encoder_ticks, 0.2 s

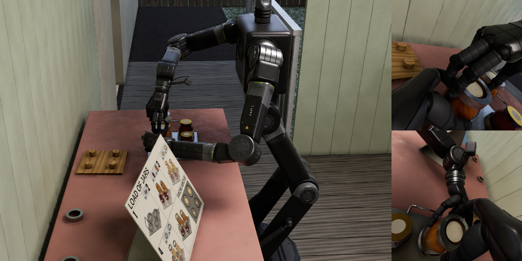R joints 68 24 -88 104 61 -53 13, 388 61 127, 1 -1 -100, 34 94 -1, 83, tips 15 -2 124, 24 95 126, 6 96 125, -10 41 64, -22 40 57. L joints 15 36 -35 89 109 -46 -6, 392 69 77, -36 -84 -41, -92 39 0, 72, tips 15 -3 125, 23 -90 125, 7 -90 125, -10 -43 56, -22 -42 51. Torso joints 392. Base. Camera 355 1929 1026, -5 -90 -44, -100 5 1
2821,2316,1052,3235,2738,1445,2194,83,15,-2,124,24,95,126,6,96,125,-10,41,64,-22,40,57,2222,2458,1647,3065,3285,1522,1974,72,15,-3,125,23,-90,125,7,-90,125,-10,-43,56,-22,-42,51,392,0,0,2048

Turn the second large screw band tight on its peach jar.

2857,2299,1034,3136,3019,1469,1788,83,15,-3,124,24,96,125,6,96,125,-10,41,65,-22,40,58,2221,2456,1647,3064,3285,1522,1972,57,18,-48,117,22,-67,124,6,-68,122,-10,-43,56,-21,-42,51,393,0,0,2048
